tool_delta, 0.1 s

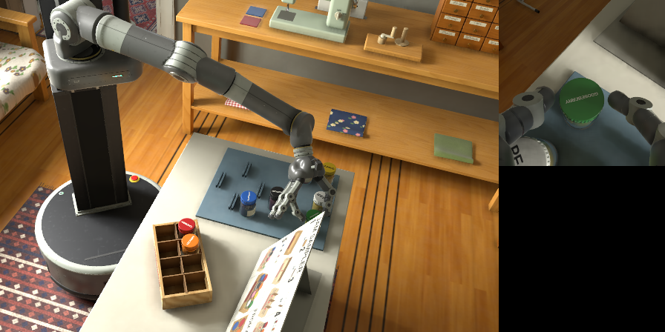R 302 1215 1080, 22 66 -72, -96 0 -29, 57, tips 0 -41 176, 30 125 157, 0 39 178, -30 125 157. Base. Camera 2087, 6 69 72, 100 -8 0

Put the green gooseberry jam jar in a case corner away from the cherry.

R496500504500501500501t500499500i500499500m500500500r500500500
